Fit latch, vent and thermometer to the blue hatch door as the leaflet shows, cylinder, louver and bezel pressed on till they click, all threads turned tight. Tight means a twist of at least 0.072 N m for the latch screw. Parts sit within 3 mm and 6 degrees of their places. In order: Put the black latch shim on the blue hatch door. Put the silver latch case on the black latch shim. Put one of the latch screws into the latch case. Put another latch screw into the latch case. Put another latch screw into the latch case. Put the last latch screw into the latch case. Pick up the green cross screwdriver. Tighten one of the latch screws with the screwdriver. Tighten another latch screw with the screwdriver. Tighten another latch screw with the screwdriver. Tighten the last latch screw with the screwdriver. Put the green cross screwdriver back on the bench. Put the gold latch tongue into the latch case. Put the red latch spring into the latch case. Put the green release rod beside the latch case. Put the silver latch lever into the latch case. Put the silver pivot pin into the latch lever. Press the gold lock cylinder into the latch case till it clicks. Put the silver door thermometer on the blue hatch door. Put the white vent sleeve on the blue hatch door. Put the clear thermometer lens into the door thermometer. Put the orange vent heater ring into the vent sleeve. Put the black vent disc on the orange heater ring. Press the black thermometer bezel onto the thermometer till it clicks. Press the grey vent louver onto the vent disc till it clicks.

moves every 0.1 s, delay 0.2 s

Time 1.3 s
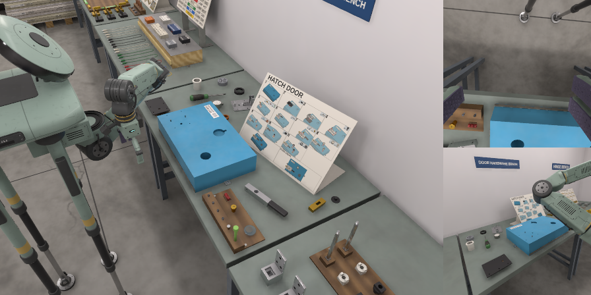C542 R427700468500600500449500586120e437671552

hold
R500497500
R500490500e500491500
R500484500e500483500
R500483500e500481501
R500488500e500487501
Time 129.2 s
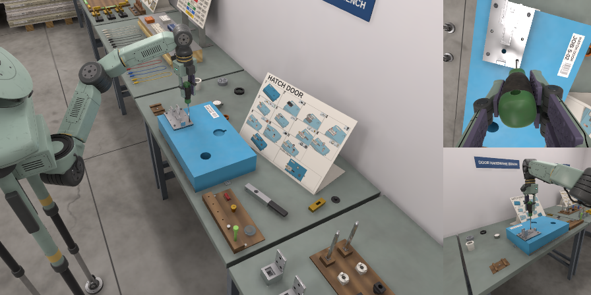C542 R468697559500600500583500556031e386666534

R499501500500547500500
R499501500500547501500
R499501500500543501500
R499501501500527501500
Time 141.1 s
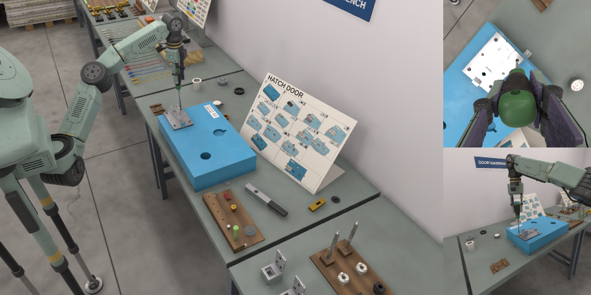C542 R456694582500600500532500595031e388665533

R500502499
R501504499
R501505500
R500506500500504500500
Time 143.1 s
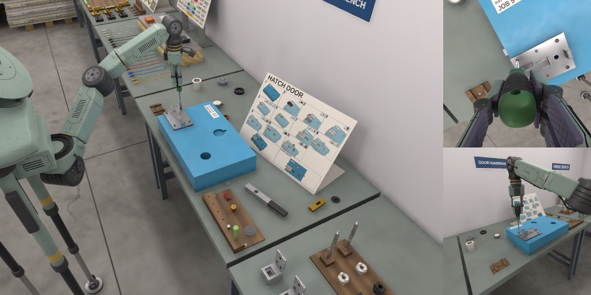C542 R456697582500600501475501403030e386672537

R501502500500559500500
R501502500500559500500
R500502500500559500500
R500502500499559500500
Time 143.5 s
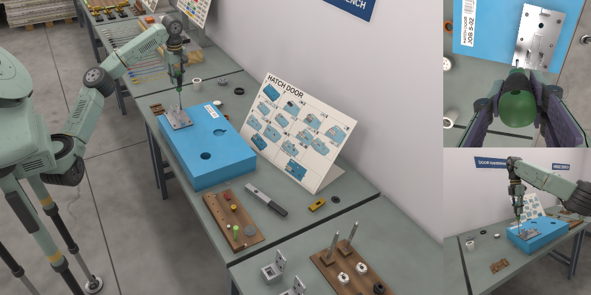C542 R456697582500600501414501449031e387673538

R500502500499559500500
R500501500500554501500
R500497500500533500500
R500493500499509500500
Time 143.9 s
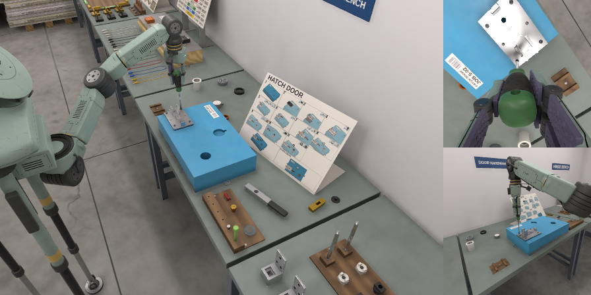C542 R456697582500600501409500542031e387674538

R500493500500477500500
R500497499500453501500
R500499500500443500500
R500499500500442500500
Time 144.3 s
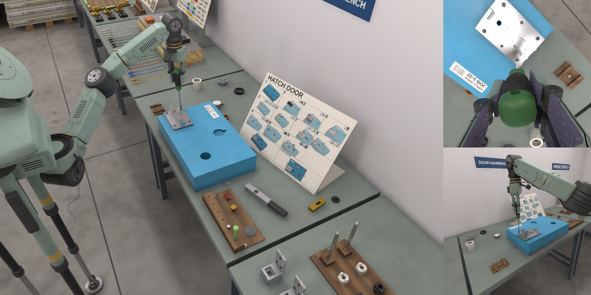C542 R456695582500600500404500528031e388673537

R500500500500442500500
R500500500500442500500
R500500501500442500500
R500499501500442499500
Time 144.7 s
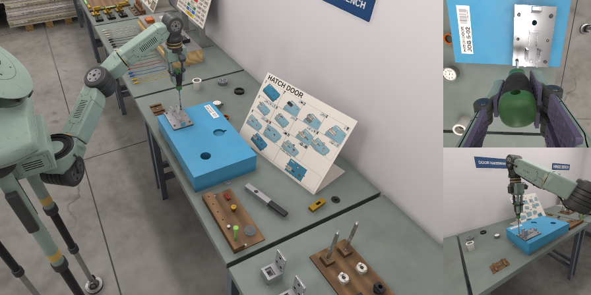C542 R456695582500600500425500434031e388672537

R500500500500441500500
R499500500500441500500
R500500499500442500500
R499499500500442500500
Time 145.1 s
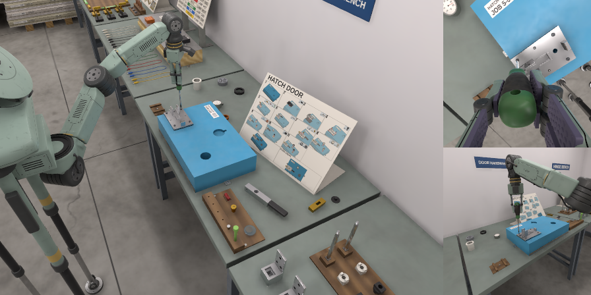C542 R456695583500600500504500400031e388671536

R500499500500442500500
R500500500500442500500
R500500499500442500500
R500499499500440500500
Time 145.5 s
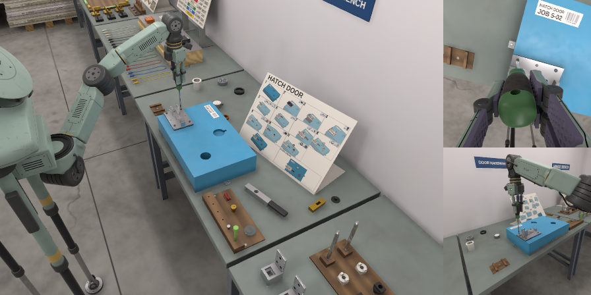C542 R456695583500600500580500440031e388669535

R500499500500441500500
R500500500500442500500
R500500500500442500500
R500500500500442499500
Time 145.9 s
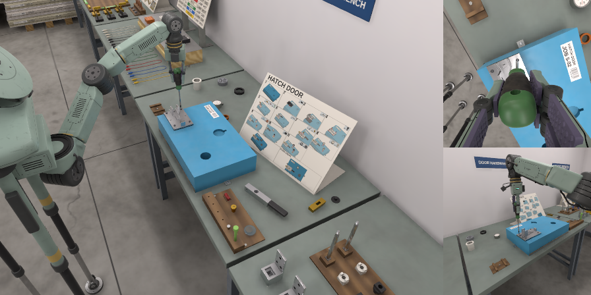C542 R456694582500600500599500515031e387668535

R500500500500440500500
R500499500500445500500
R500499500500465500500
hold
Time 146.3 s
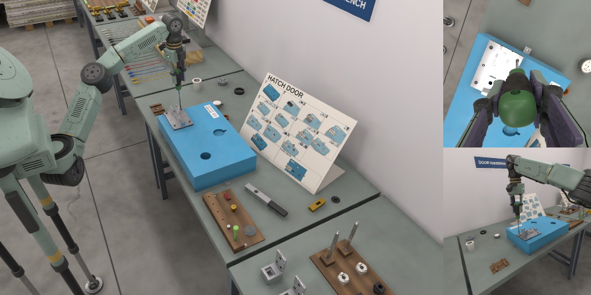C542 R456695582500600500542500591031e387666534

hold
R500500500500500500500
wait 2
R501501500
R502502499
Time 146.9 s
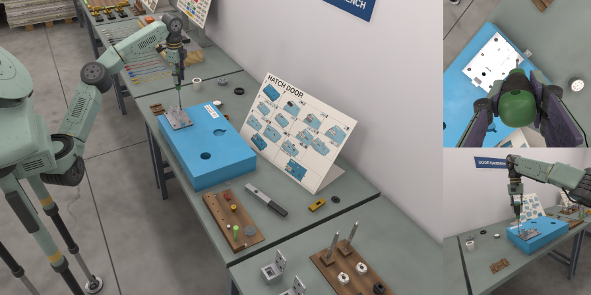C542 R456695582500600500533500595031e387666533

R502505499
R500507500500504500500
R499505500500524500500
R500502499500547500500
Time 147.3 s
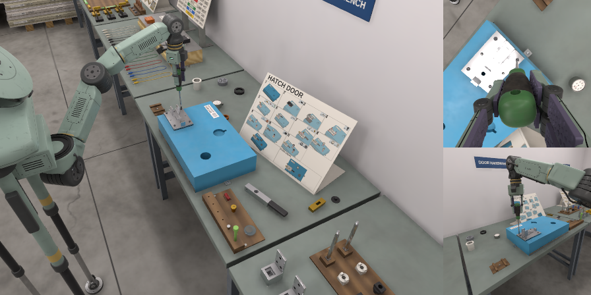C542 R456696582500600500535500594031e386666534

R500502500500558500500
R499502500499559500500
R499502500499559500500
R499502500500559500500
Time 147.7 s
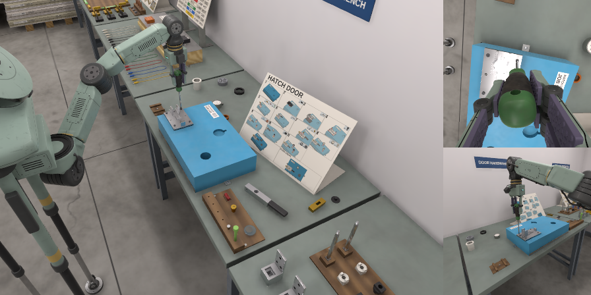C542 R456697582500600501591500542030e386668535

R499502501500560500500
R499502501499559500500
R500502501500560500500
R500502501500560501500
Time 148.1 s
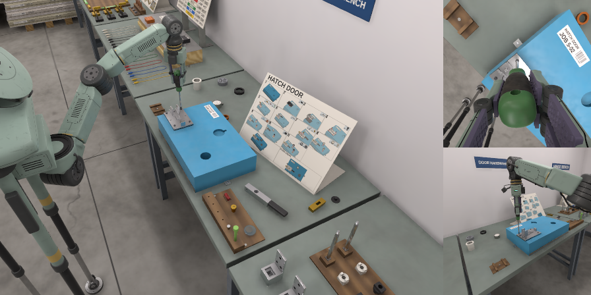C542 R456697582500600500594500466030e385669536

R500502501500559501500
R500502501500559500500
R500502501499560500500
R501502501500558500500
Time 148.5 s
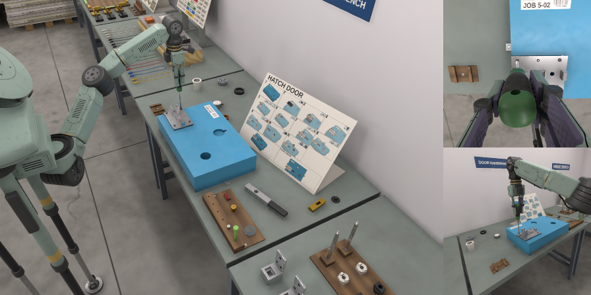C542 R456697582500600501520501402030e386672537

R501502501500559500500
R501502501500559500500
R501502500500560500500
R501502500500559500500
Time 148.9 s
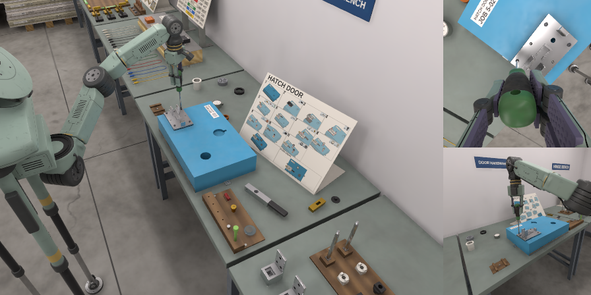C542 R456697583500600500436500423030e387673537

R501502500500560500500
R500502500499559500500
R500502500499559500500
R500501500500556500500
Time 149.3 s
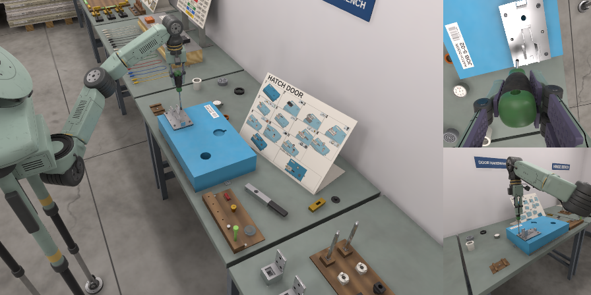C542 R456697582500600501400500501030e387674538

R500497500500534500500
R500493500500509500500
R500493499500477500500
R500496499500453500500
